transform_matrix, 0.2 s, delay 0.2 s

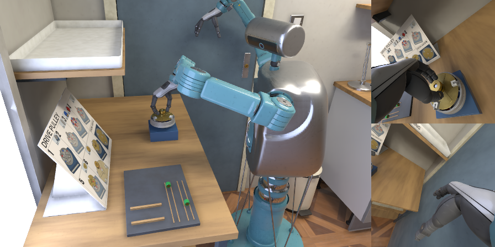R 418 -365 383, 0 0 -100, 100 0 0, 96, tips 15 -12 123, 21 106 124, 4 106 125. L 547 55 129, 0 0 -100, -74 -67 0, 34, tips 15 -23 124, 24 -71 126, 6 -71 126. Base. Camera 215 1153 694, 17 -86 -48, -98 -21 2
right matrix: 0.000 1.000 0.000 0.418 1.000 0.000 -0.001 -0.365 -0.001 0.000 -1.000 0.383; gripper: 0.096; thumb: 0.015 -0.012 0.123; index: 0.021 0.106 0.124; middle: 0.004 0.106 0.125
left matrix: 0.669 -0.743 -0.004 0.547 -0.743 -0.669 -0.002 0.055 -0.001 0.004 -1.000 0.129; gripper: 0.034; thumb: 0.015 -0.023 0.124; index: 0.024 -0.071 0.126; middle: 0.006 -0.071 0.126
base: 0.000 0.000 0.000

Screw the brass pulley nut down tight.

right matrix: 0.000 1.000 0.000 0.418 1.000 0.000 0.000 -0.366 0.000 0.000 -1.000 0.383
left matrix: 0.999 -0.054 -0.001 0.546 -0.054 -0.999 0.002 0.055 -0.002 -0.002 -1.000 0.129; gripper: 0.022; thumb: 0.015 -0.028 0.124; index: 0.024 -0.064 0.126; middle: 0.006 -0.065 0.126
